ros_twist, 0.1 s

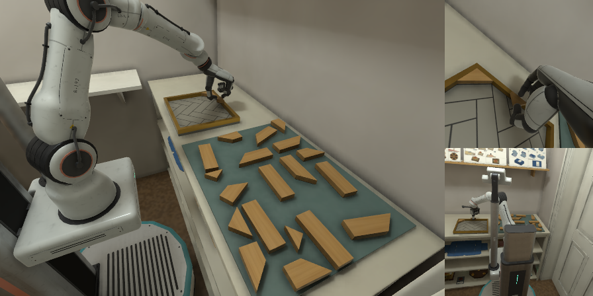R 644 362 891, 1 0 -100, 100 9 0, 11, tips 24 43 155, 25 88 157, 9 64 89, -14 61 80, -31 60 72. Base. Camera 274 -530 1326, 31 73 -61, 92 -40 0

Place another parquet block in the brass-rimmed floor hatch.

twist: {linear: {x: -0.001, y: 0.001, z: -0.035}, angular: {x: 0.00, y: 0.00, z: 0.00}}
gripper: {position: 0.000}
thumb: {thumb_x: 0.000, thumb_y: 0.000, thumb_z: 0.000}
index: {index_x: 0.000, index_y: 0.000, index_z: 0.000}
middle: {middle_x: 0.000, middle_y: 0.000, middle_z: 0.000}
ring: {ring_x: 0.000, ring_y: 0.000, ring_z: 0.000}
little: {little_x: 0.000, little_y: 0.000, little_z: 0.000}
cmd_vel: {linear: {x: 0.000, y: 0.000}, angular: {z: 0.00}}
